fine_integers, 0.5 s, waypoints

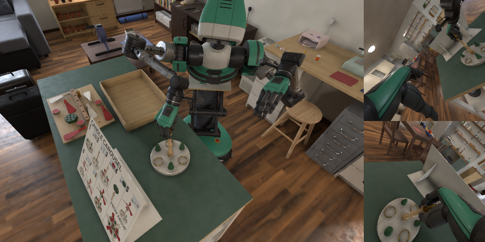R 605 -218 188, 0 0 -100, 89 -46 0, 4, tips 15 35 123, 24 56 125, 5 51 124, -10 41 57, -22 42 51. L 556 149 309, 42 -6 -90, -65 67 -35, 96, tips 15 12 123, 21 -106 124, 4 -106 125, -13 -107 122, -28 -104 102. Base. Camera 1109 -154 834, -67 -2 -74, -5 100 2
60475,-21793,18841,26866,16253,-13,360,1485,3475,12344,2397,5569,12516,549,5102,12434,-1004,4137,5674,-2171,4152,5137,55605,14875,30949,-10954,25195,-3277,9600,1505,1198,12309,2111,-10568,12423,398,-10621,12529,-1255,-10690,12154,-2813,-10439,10221,0,0,0

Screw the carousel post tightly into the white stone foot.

60557,-21722,18915,31286,1726,-83,0,1629,4524,12054,2201,4808,12263,553,4767,12278,-1021,4351,5559,-2148,4185,5096,55635,14863,30938,-10950,25199,-3285,9600,1502,1195,12310,2112,-10562,12425,398,-10616,12531,-1257,-10692,12153,-2813,-10436,10223,1,-9,1
